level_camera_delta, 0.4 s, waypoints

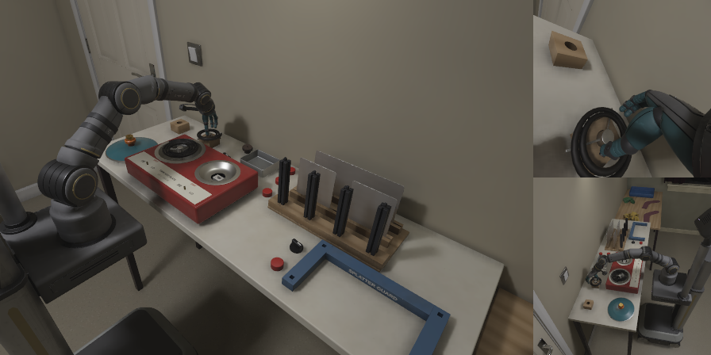R -219 600 1229, 0 100 0, 20 0 98, 62, tips 12 2 105, 18 76 105, 3 76 106. Base. Camera 1543, 1 56 83, 100 -2 0

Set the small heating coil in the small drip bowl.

R499510500500501500501t500500500i500500500m500500500
